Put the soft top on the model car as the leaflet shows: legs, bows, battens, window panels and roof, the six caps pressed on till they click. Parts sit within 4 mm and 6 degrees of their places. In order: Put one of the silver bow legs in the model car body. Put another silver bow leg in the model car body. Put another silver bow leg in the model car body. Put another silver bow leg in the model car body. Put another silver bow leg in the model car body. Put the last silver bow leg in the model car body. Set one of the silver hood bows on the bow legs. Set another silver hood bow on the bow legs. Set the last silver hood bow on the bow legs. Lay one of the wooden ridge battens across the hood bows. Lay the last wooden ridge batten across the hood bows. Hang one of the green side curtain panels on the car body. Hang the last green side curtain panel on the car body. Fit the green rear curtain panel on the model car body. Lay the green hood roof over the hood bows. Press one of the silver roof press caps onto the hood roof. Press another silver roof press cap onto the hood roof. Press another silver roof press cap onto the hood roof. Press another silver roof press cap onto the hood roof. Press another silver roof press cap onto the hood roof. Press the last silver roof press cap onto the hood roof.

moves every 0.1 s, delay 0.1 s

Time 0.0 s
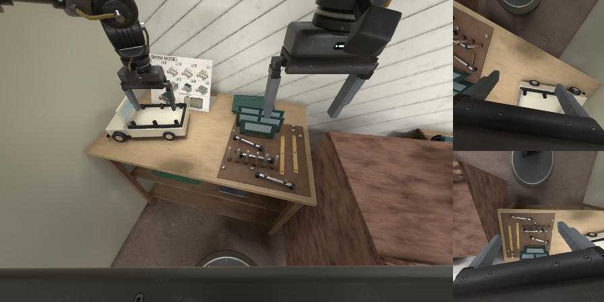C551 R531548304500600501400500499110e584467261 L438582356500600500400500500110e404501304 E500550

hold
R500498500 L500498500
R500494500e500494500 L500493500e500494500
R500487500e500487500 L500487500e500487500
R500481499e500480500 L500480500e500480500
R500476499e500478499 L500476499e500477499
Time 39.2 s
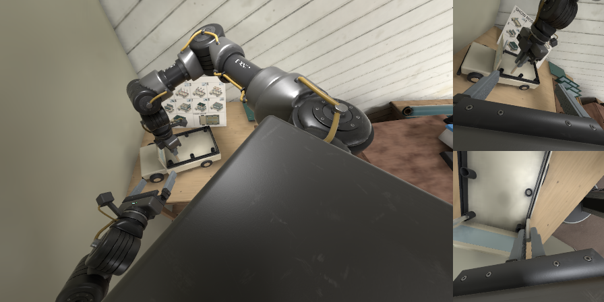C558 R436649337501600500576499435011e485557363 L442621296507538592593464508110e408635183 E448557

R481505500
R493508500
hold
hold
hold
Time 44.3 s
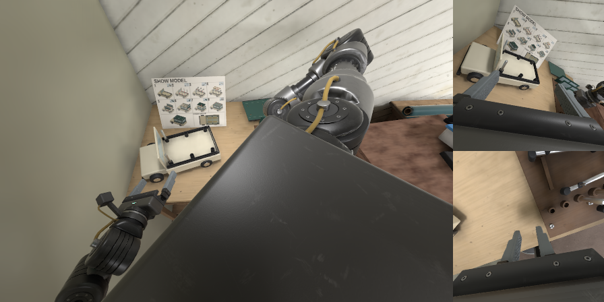C558 R542667336500600501599500488030e583560362 L441621296507538592593464508110e407635183 E448557

R558499499500490500500
R557499500500491500500
R556501500500492500500
R548503500500493500500
R534505499500494500500
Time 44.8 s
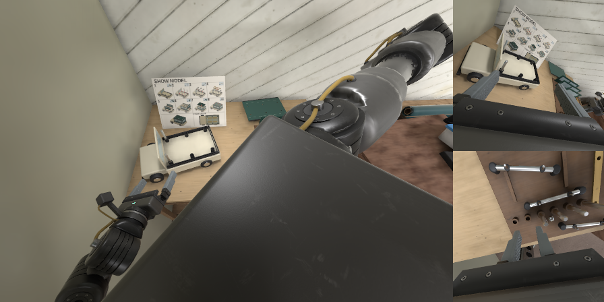C558 R571667336500600500600500503030e606547342 L441621296507538592593464508110e407635183 E448557

R520505500
hold
hold
hold
hold
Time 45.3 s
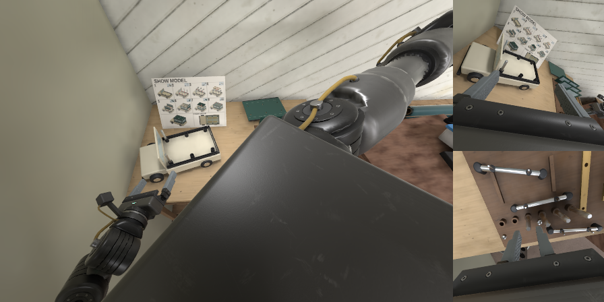C558 R578669336500600500600500507030e610544337 L441621296507538592593464508110e407635183 E448557

R500506499e493502510
R500514499e486507519
R500520499499500500500e480513525
R499522500e479515525
R500518500e482514520
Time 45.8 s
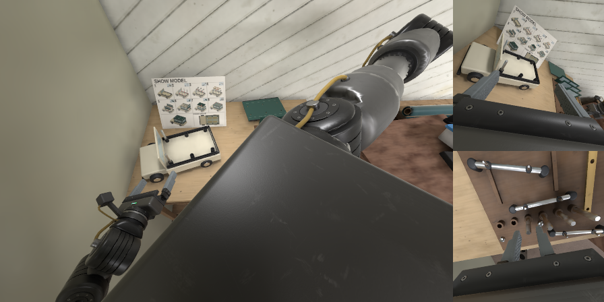C558 R578675336500600500600500507030e605546344 L441621296507538592593464508110e408635183 E448557

R500513499e487510513
R500506499e494505506
Re498502502
hold
R500500500500500500470
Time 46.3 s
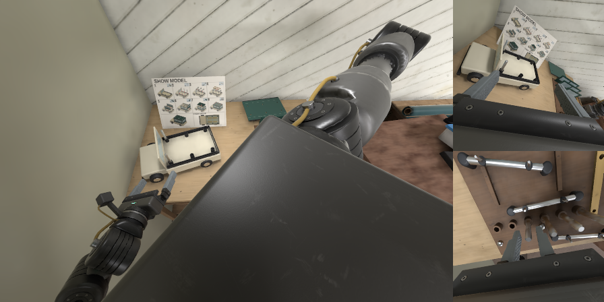C558 R578679336500600500600500507030e599551350 L441621296507538592593464508110e407635183 E448557

R500500500
hold
hold
hold
hold
hold
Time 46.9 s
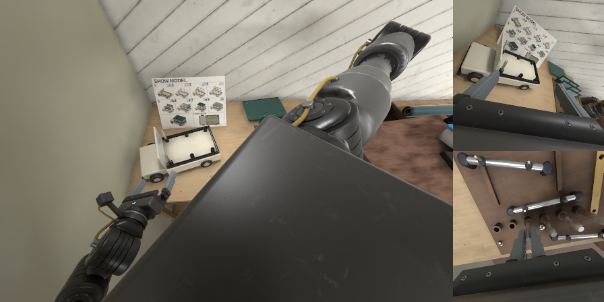C558 R578679336500600500600500507011e599551350 L441621296507538592593464508110e407635183 E448557

hold
R500486500e505488493
R499472500e510475488
R496462501e512467484
R488461503
R475470507
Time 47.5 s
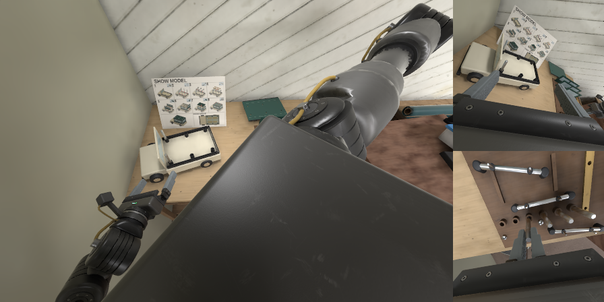C558 R577668336500600500600500507011e602543346 L441621296507538592593464508110e407635183 E448557

R462481512
R451490517
R446493519
R444495519
R444494518
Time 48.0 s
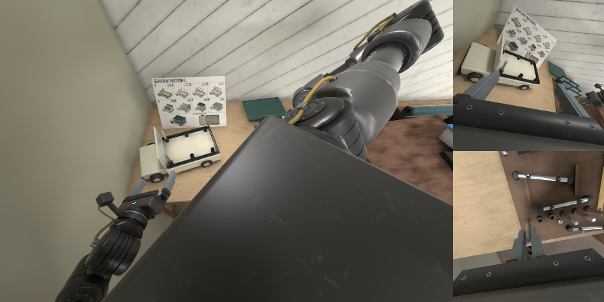C558 R556660343500600500600500507011e599543349 L441621295507538592593464508110e408635183 E448557

R444494517
R444494518
R445495519
R444495519e454525525
R445495518
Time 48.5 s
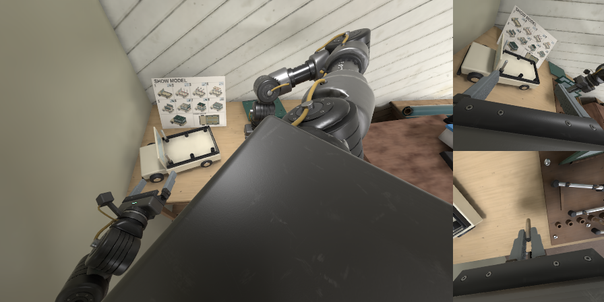C558 R527657353500600500600500507011e583559362 L441621296507538592593464508110e408635183 E448557

R444493518
R444494517
R444494517e446502517
R444494518e445491516
R444493519e444484513
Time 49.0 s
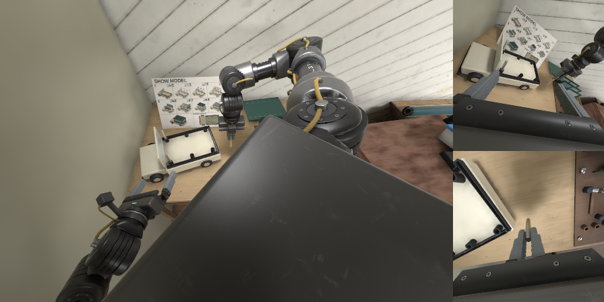C558 R499654362500600499600500507011e557566372 L441621296507538592593464508110e408635183 E448557

R445494518e444484509
R444494518e443483505 Le500499499
R446494519e446487501
R445493519e448490497
R446494518 Le500500499
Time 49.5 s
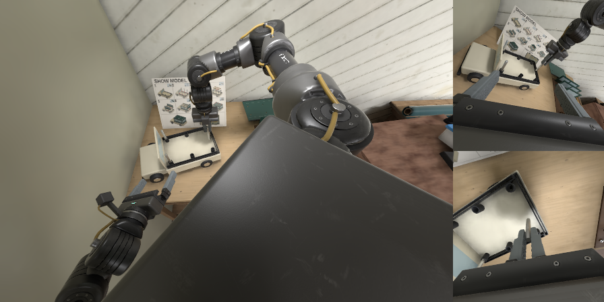C558 R471651371501600499600499507011e529559376 L442621296507538592593464508110e407635183 E448557

R444494518e445493491
R446495518e444491488
R449495517e447492485
R461499513
R474503508
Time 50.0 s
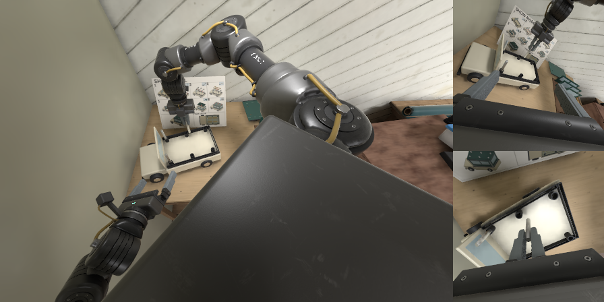C558 R444648380501600499600500507011e501555371 L442621296507538592593464508110e408635183 E448557

R489503504
hold
R501500501
hold
hold
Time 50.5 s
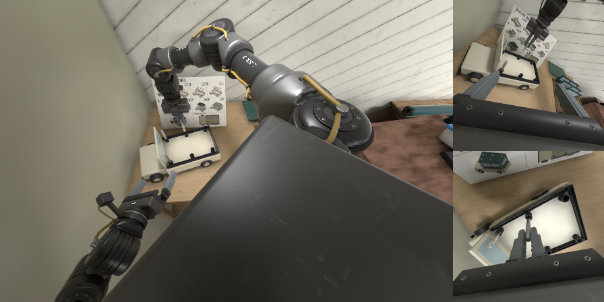C558 R439649382500600500600500507011e493556368 L441621296507538592593464508110e407635183 E448557

R501507499501499500500
R502514500502499500500
R502520501
R500520501
R500518500
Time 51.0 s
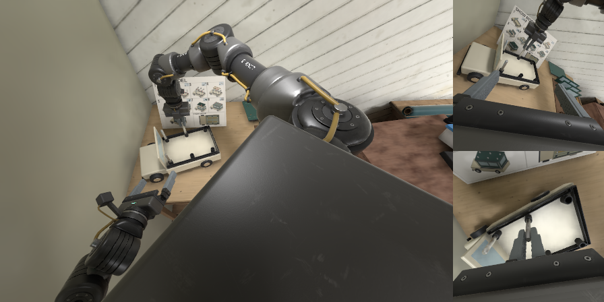C558 R440655382500600501600500508011e493559368 L441621296507538592593464508110e407635183 E448557

R500514500
R500508500
R500503500
hold
hold
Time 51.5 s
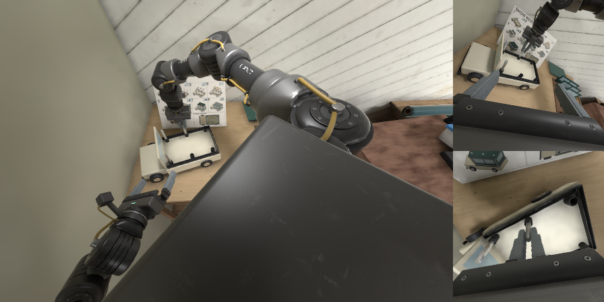C558 R440660382500600501600500508011e492563367 L441621296507538592593464508110e407635184 E448557

hold
R500501500500500500510
hold
hold
hold
R500492500
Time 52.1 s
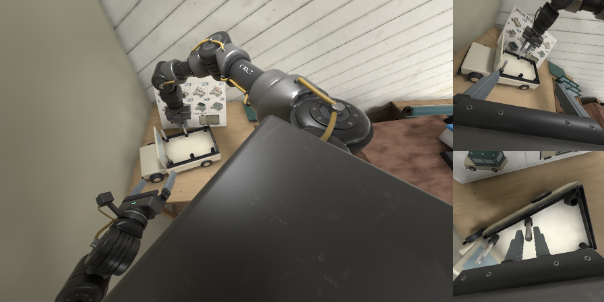C558 R440660382500600501600500508021e492563367 L441621296507538592593464508110e407635183 E448557

R500479500
R501465499
R503455498
R511458497e516468509
R521472493e523472509
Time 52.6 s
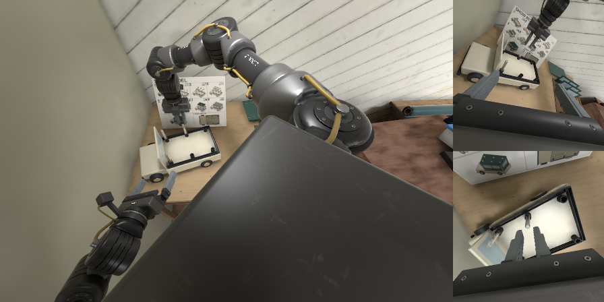C558 R441645382500600502600500508021e495555369 L442621296507538592593464508110e407635183 E448557

R535490489499500499509e535484513
R547502486e545497514
R555508485e551502513
R557510483
R557511482
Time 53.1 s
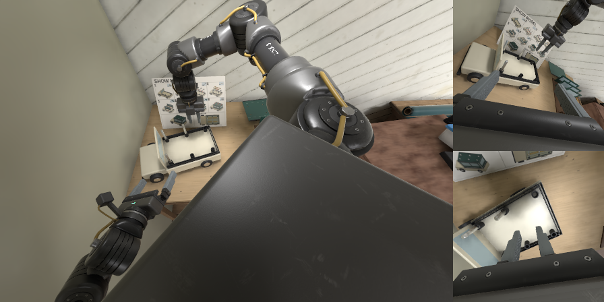C558 R462643376500600501600500508030e514548374 L442621296507538592593464508110e407635183 E448557

R557510482
R556510482
R557511482
R557511483
R557510483e552503493
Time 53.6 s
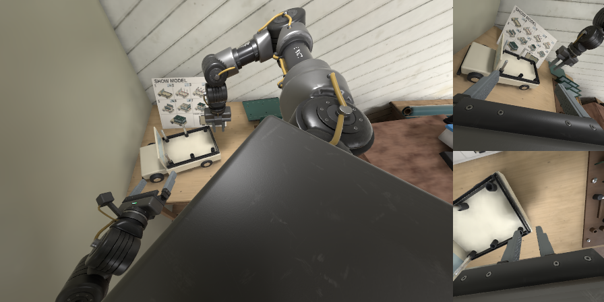C558 R491649367500600501600500508030e541552376 L442621296507538592593464508110e407635183 E448557

R557510482
R556510481
R556510482
R556511483
R557511483
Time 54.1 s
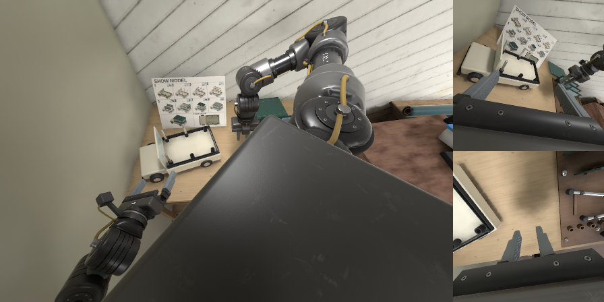C558 R519654358500600501600500508030e568555370 L442621296507538592593464508110e407635183 E448557

R557510483
R557510482499501500500
R557510482
R557510482e551497452
R556510483
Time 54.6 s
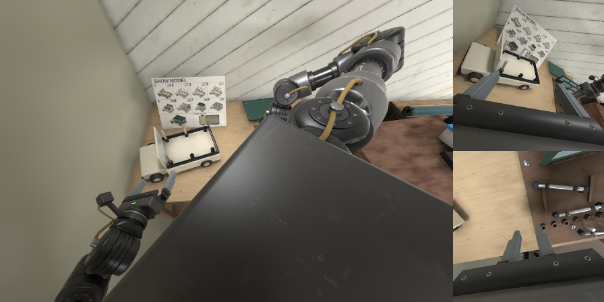C558 R548659349500600500600500507030e596555353 L441621296507538592593464508110e407635183 E448557

R555511483
R557510483
R556510483e533494445
R554511483e527496447
R545512486e518498459
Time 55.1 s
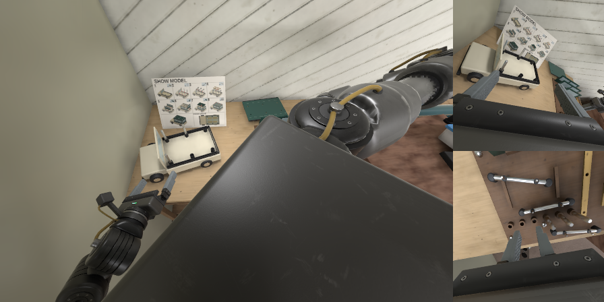C558 R576665341500600500600500507030e617552326 L441621296507538592593464508110e407635183 E448557

R533511490e513500473
R519508495
R507504498
hold
hold
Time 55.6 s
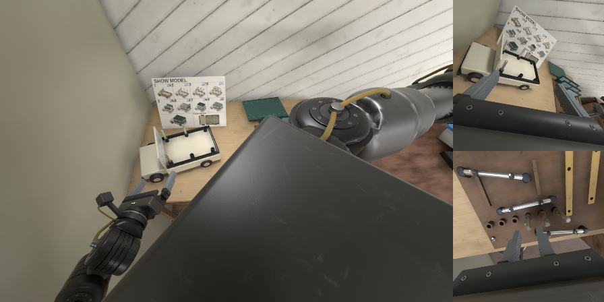C558 R589669337500600500600500507030e622552313 L441621296507538592593464508110e407635183 E448557

hold
R500507500
R500514499
R500521500500500501500
R500522500
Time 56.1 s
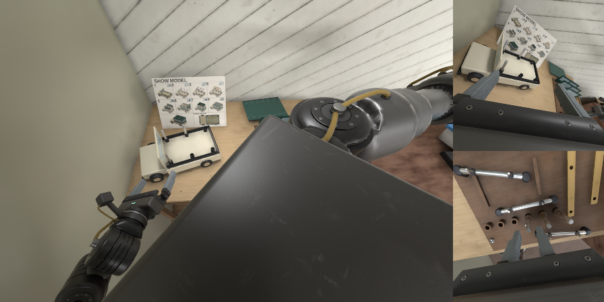C558 R589672337500600500600500507030e622554314 L441621296507538592593464508110e407635184 E448557

R501518500e500520495
R500512499e501520490
R500506499e502513490
Re500505497
hold
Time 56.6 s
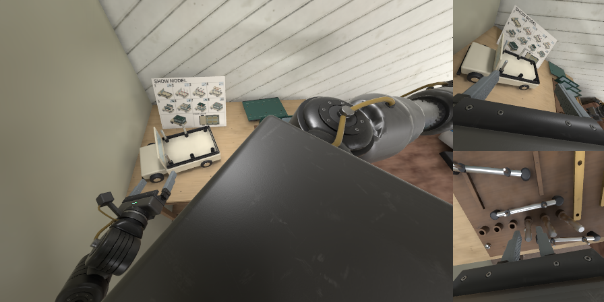C558 R589680337500600500600500507030e622563312 L441621296507538592593464508110e407635183 E448557

R499500500500500500470
hold
hold
hold
hold
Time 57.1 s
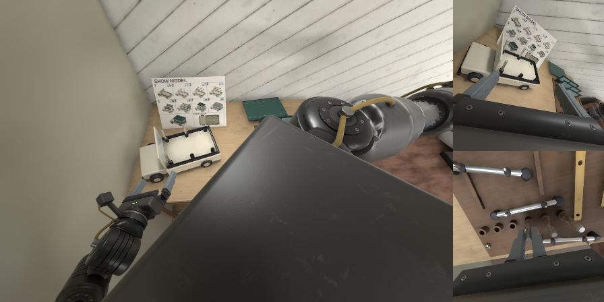C558 R589680337500600500600500507012e622563312 L441621296507538592593464508110e407635183 E448557

hold
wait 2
R500487500
R500473500e503480496
R497462500e504472495
R492459500e502472497
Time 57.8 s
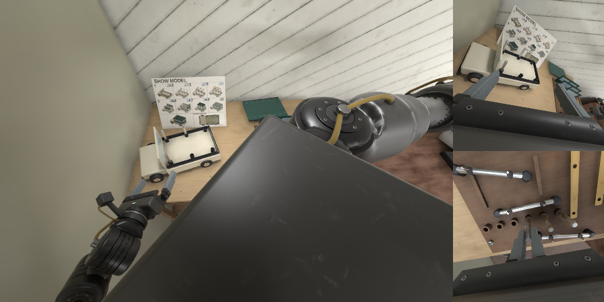C558 R588673337500600500600500507011e623559311 L441621296507538592593464508110e407635183 E448557

R482467500e499479508
R470480501e494492521
R457492504e485503537
R448498505e477510550
R443500505e468512559
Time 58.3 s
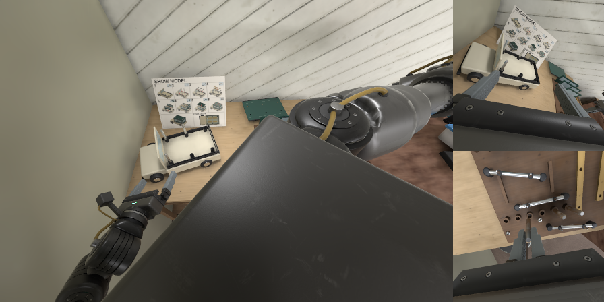C558 R574661338500600501600500507011e620551318 L441621296507538592593464508110e407635184 E448557

R443500504e457507566
R443499504e445501571
R444500503e438504567 Le501500499
R443500503
R442500504500500500500
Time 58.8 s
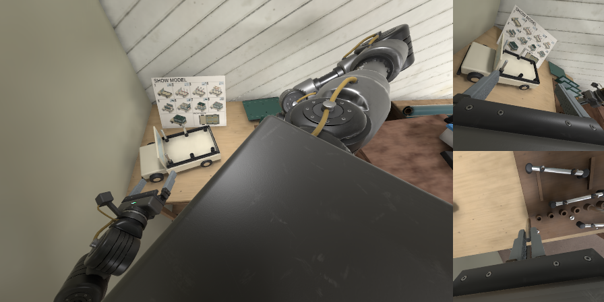C558 R546661340500600500600500507011e598554351 L442621296507538592593464508110e407635184 E448557

R443500503
R443500503
R443500504
R444500504e432507521
R444500504
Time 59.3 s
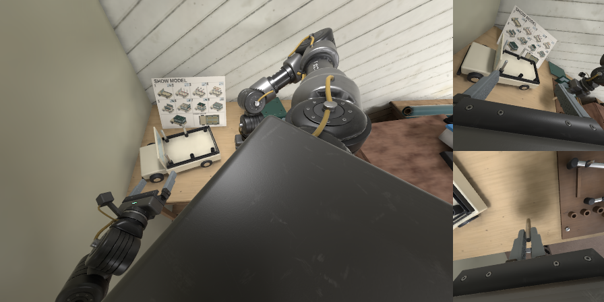C558 R517661342500600500600500507011e565562370 L441621296507538592593464508110e407635183 E448557

R444498504
R445494503
R446488503
R448481503e446482501
R448477504e449480498
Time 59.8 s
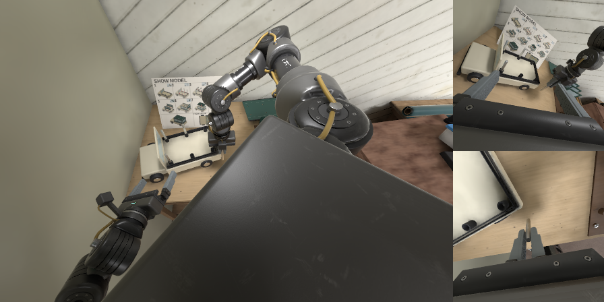C558 R489658343500600500600500507011e535562376 L441621296507538592593464508110e407635183 E448557

R447482504e452483496
R447490503500500499500e453494493
R446492504e454494491
R450491504
R460493503
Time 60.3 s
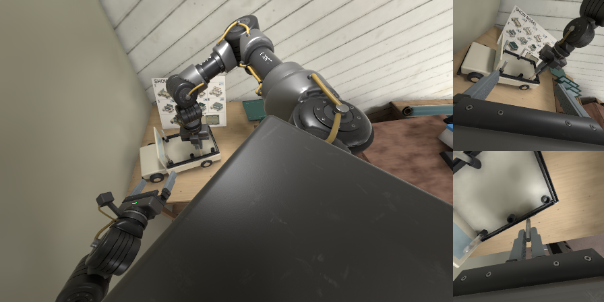C558 R462651346501600500600499507011e510556374 L441621296507538592593464508110e408635183 E448557

R474496501
R488499501
R496499501
R500500500
hold
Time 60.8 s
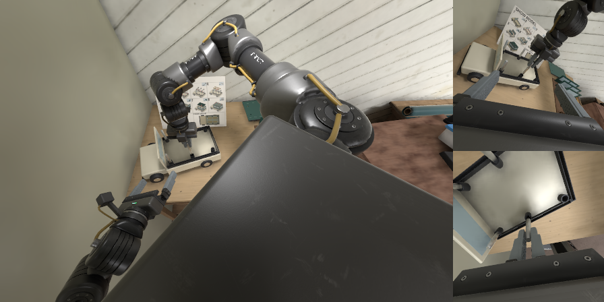C558 R453650346501600500600499507011e501555371 L441621296507538592593464508110e407635183 E448557

hold
hold
R500507501
R501514502501500501500
R501519502
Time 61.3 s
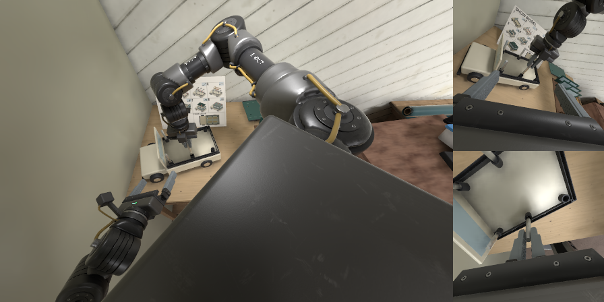C558 R453651347501600500600499508011e501555371 L441621296507538592593464508110e408635183 E448557

R500520501
R500518500
R500515500
R500508500
hold
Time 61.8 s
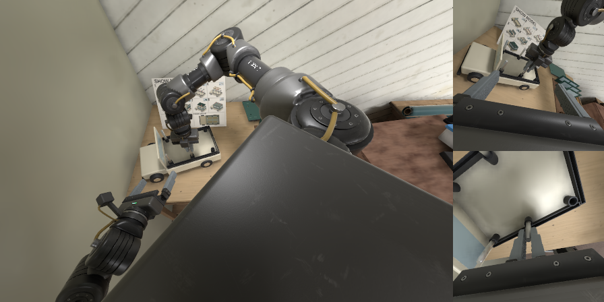C558 R453660347500600501600500507011e500561370 L441621296507538592593464508110e408635183 E448557

hold
R500501500500500500510
hold
hold
hold
R500493500
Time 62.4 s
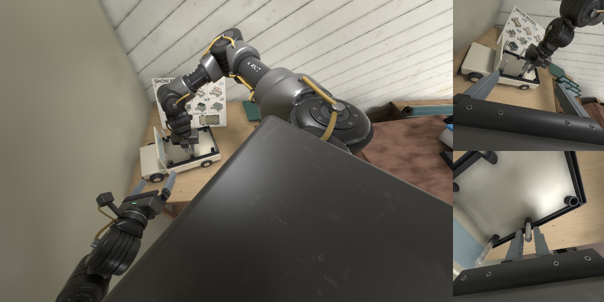C558 R453661347500600501600500507021e500562370 L441621296507538592593464508110e407635183 E448557

R500480499
R501467499
R504458499e506469504
R511462499e512471504
R520474499e518479506
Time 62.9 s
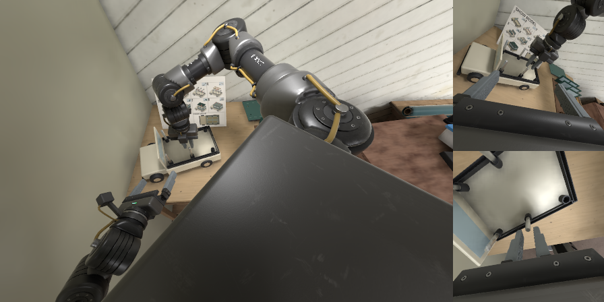C558 R453649346499600501600500508021e502555371 L442621296507538592593464508110e408635183 E448557

R533490498499500499509e528490509
R545501498e535497509
R555508497
R557510497
R557510496
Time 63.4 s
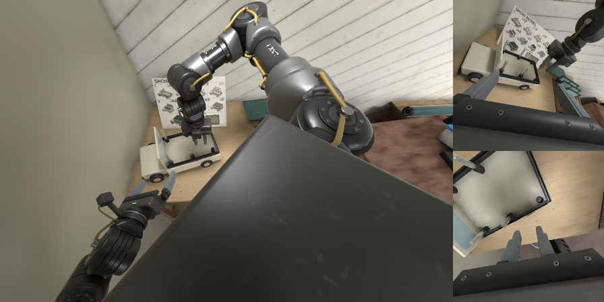C558 R471644345500600501600500508030e517550375 L442621296507538592593464508110e408635183 E448557

R556510496
R556510496
R556510496
R556510496
R557510496
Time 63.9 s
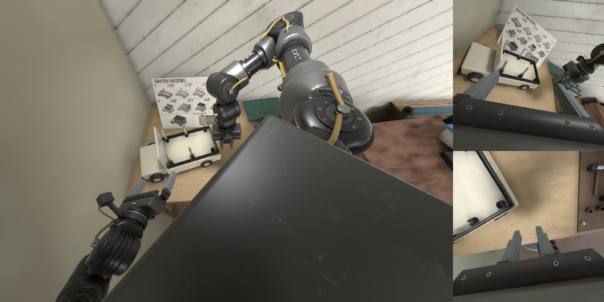C558 R500649344500600501600500508030e544555376 L442621296507538592593464508110e408635183 E448557

R556510497
R556510497
R556509496
R556509496
R556510496
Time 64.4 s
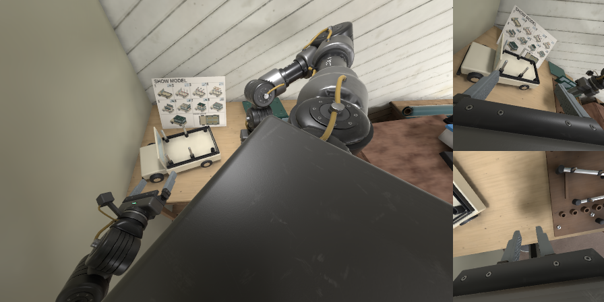C558 R528654342500600501600500508030e577557366 L441621296507538592593464508110e407635183 E448557

R556510496
R556509496e556488450
R556509497e550489446
R554509497
R556510496
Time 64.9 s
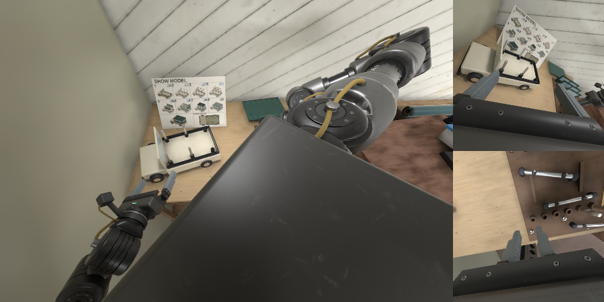C558 R556659340500600501600500507030e606552342 L441621296507538592593464508110e407635183 E448557

R556510496
R556510497e525492453
R554510497e520496458
R553510497e516500462
R544511497e511503471
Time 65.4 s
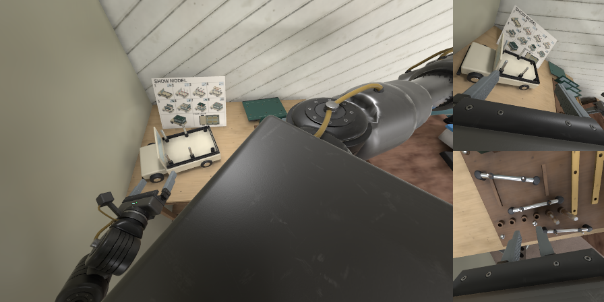C558 R585665339500600500600500507030e620548318 L441621296507538592593464508110e407635183 E448557

R531510498e507506480
R517508499
hold
hold
R500499500
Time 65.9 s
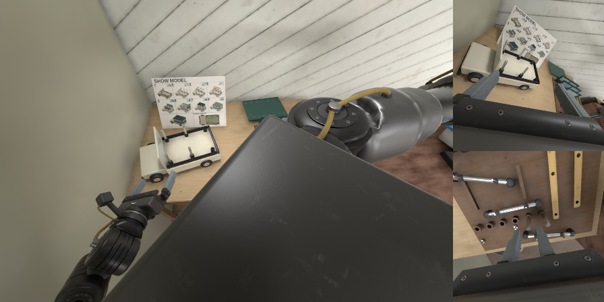C558 R599669338500600500600500508030e624549309 L441621296507538592593464508110e407635183 E448557

hold
hold
hold
R500507499
R500515499499500500500
R500521499
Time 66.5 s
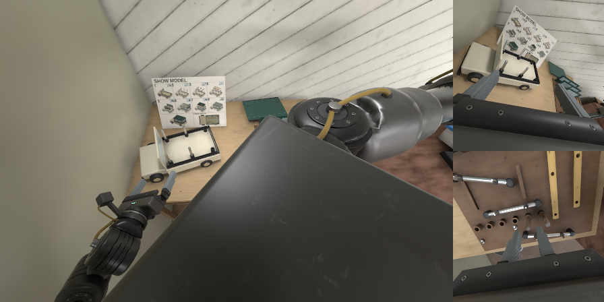C558 R599669338500600500600500507030e624550309 L441621296507538592593464508110e407635183 E448557

R500522500
R500519500
R500513500
hold
R500501499
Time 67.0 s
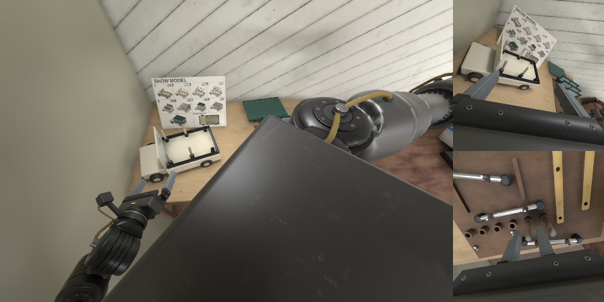C558 R599679337500600500600500508030e622557312 L441621296507538592593464508110e407635183 E448557

hold
R499500500500500500470
hold
hold
hold
